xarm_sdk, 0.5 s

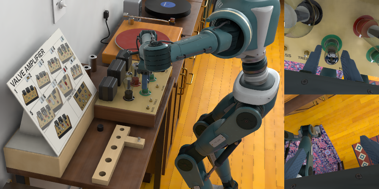R 244 -409 1072, 0 0 -100, 0 -100 0, 110. L 342 243 878, 0 0 -100, 20 -98 0, 39. Base. Camera -240 1680 1848, 32 -77 -55, -91 -41 4
right.set_servo_cartesian([243.5, -409.0, 1072.4, 180.0, 0.0, 0.0])
right.set_gripper_position(850)
left.set_servo_cartesian([341.9, 243.3, 877.6, 180.0, 0.3, 11.4])
left.set_gripper_position(303)
base.move(0.0, 0.0, 0.0)

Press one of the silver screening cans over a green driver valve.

left.set_servo_cartesian([346.7, 241.8, 937.0, 179.9, -0.4, 12.3])
left.set_gripper_position(429)
base.move(-0.3, 0.1, 0.0)
